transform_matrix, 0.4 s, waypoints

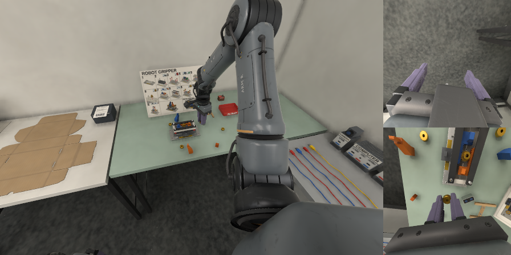R 176 -703 906, 0 0 -100, 62 -78 0, 20. L 487 -49 775, 0 0 -100, 0 -100 0, 94. Base. Head -84 44. Camera 169 -82 1447, 8 -72 -69, -99 -10 0
right matrix: 0.784 0.621 -0.003 0.176 0.621 -0.784 -0.004 -0.703 -0.005 0.001 -1.000 0.906; gripper: 0.020
left matrix: 1.000 0.000 0.001 0.487 0.000 -1.000 0.001 -0.049 0.001 -0.001 -1.000 0.775; gripper: 0.094
base: 0.000 0.000 0.000
head: -1.466 0.766

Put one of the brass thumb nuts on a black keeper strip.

right matrix: 0.170 0.985 0.006 0.274 0.985 -0.170 -0.004 -0.700 -0.003 0.006 -1.000 0.919; gripper: 0.000
left matrix: 1.000 0.000 0.000 0.488 0.000 -1.000 0.000 -0.049 0.000 0.000 -1.000 0.775
